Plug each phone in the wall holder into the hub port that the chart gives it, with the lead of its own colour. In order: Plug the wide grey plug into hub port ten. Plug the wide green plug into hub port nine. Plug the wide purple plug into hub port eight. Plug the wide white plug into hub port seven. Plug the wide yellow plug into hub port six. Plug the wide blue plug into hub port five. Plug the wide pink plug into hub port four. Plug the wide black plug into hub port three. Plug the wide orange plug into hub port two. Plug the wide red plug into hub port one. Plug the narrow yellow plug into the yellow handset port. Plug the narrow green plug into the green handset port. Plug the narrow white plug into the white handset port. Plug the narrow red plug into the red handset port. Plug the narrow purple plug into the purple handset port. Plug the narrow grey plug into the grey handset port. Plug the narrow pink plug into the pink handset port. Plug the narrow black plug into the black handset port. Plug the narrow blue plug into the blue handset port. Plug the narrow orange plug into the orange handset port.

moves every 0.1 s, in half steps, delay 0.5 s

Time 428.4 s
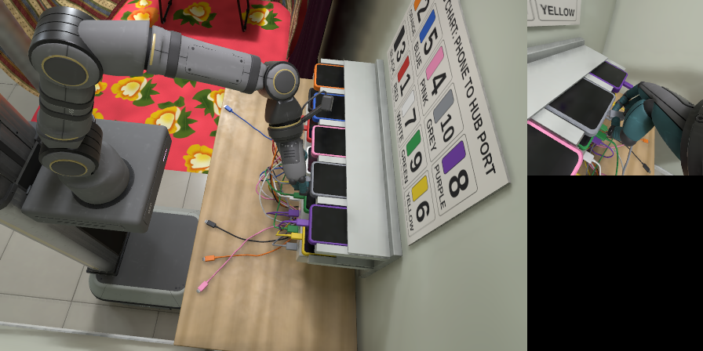C563 R526650321538592499489503401000t508530589i516547591m506538553e433586340

Rt509510496
Ri501489493
hold
hold
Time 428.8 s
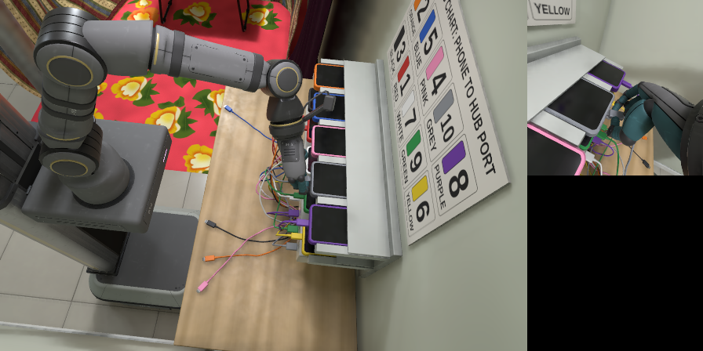C563 R526650321538592496484503401001t509529589i516547592m506538553e435587340

R508498501500504500500t508514493i502486490
R508498503500508500500t508515493i502485490
R509500503500508500500t508515492
R509500503500508500500i503486490
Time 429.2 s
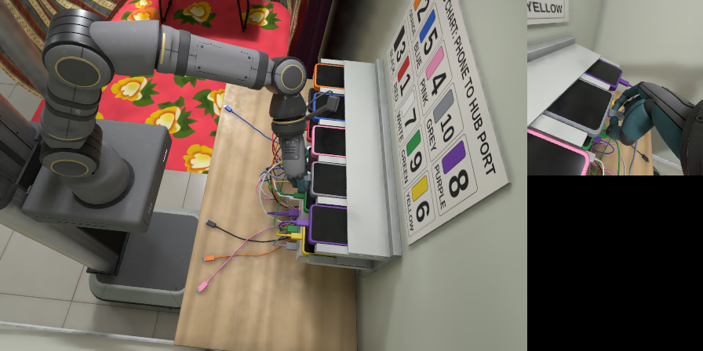C563 R526650321537593494478502403001t511529589i517547592m506538553e436588341

R510500501
R513498500
hold
R513498498
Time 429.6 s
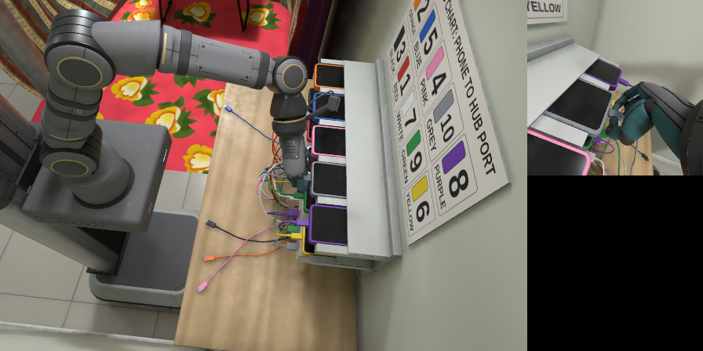C563 R526650322537593493476502403001t511529589i516547592m506538553e437588341

hold
hold
hold
Rt508518491i504484489
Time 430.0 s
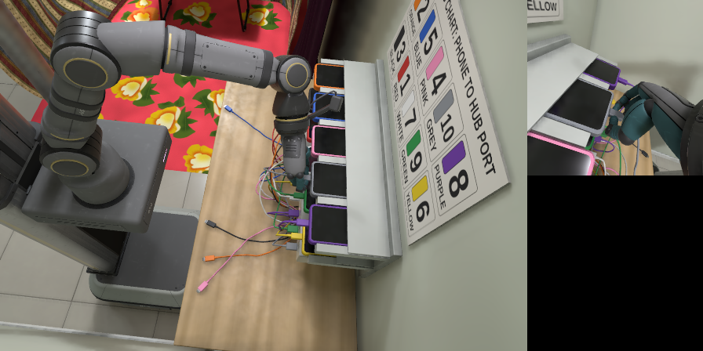C563 R526650322537593492472502404001t512529589i515547592m506538553e438589342

R511498498t508518490i504483488
R513500498
hold
hold
